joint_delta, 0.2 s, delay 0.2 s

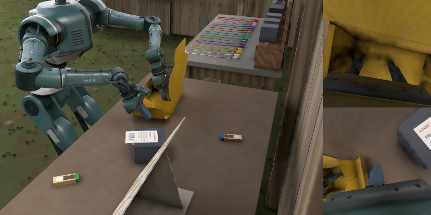R joints 77 63 -87 103 82 -52 41, 528 -256 76, 41 32 -85, 5 -94 -33, 0. L joints 80 20 -98 91 62 -74 79, 516 43 17, 32 1 -95, 4 -100 0, 66. Torso joints 352. Base. Camera 950 -1371 747, -27 84 -47, 95 32 1

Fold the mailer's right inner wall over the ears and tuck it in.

R436458502484520605520500 L487497493487495516492501 T501 B500500500
